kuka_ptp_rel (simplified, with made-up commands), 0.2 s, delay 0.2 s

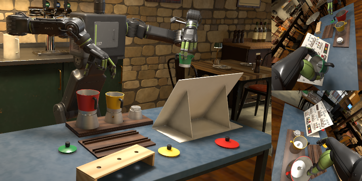R joints 104 73 -99 106 107 -57 -20, 465 -285 253, 0 0 -100, 65 76 0, 96, tips 15 -11 123, 23 105 124, 6 105 125, -10 40 66, -22 39 59. L joints 73 52 -47 99 91 -84 -10, 497 217 312, -1 0 -100, -60 80 1, 58, tips 15 -10 124, 24 -82 125, 7 -84 125, -10 -43 56, -22 -42 51. Torso joints 473. Base. Camera 1649 -1083 567, -74 63 -26, 64 77 6

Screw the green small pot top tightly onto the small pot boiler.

R: PTP_REL {A1 -0.47, A2 1.86, A3 0.74, A4 -1.63, A5 1.45, A6 -1.58, A7 -3.55}
L: PTP_REL {A1 -1.87, A2 -5.27, A3 -3.38, A4 2.53, A5 -6.55, A6 2.55, A7 6.37}
L: GRIP(42.9)
